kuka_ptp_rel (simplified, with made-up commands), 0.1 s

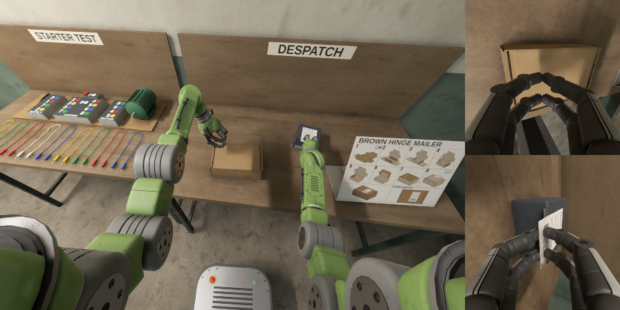R joints 12 0 42 47 -5 -32 23, 729 -357 878, 84 -28 -47, 44 -14 88, 0, tips 18 -5 146, 18 8 147, -18 8 146, -18 -5 146. L joints -1 34 55 3 62 -114 129, 644 82 945, -3 -41 -91, -2 -91 41, 0, tips 18 6 146, 18 -7 146, -18 -7 146, -18 6 146. Torso joints 719. Base. Camera 109 3 1558, 60 3 -80, 5 -100 0

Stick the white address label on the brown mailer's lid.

R: PTP_REL {A1 0.03, A2 -1.19, A3 1.80, A4 1.21, A5 1.27, A6 -2.04, A7 -0.28}
L: PTP_REL {A1 0.01, A2 -0.23, A3 0.32, A4 0.00, A5 0.05, A6 -0.08, A7 0.05}
